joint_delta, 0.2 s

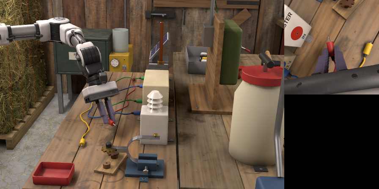R joints -36 91 94 103 -81 -56 -18, 792 -223 69, 31 -40 -86, -79 -61 -1, 14. Torso joints 686. Camera 917 -1412 605, -1 94 -35, 100 2 1

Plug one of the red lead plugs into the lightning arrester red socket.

R512510514522595468281486 T502
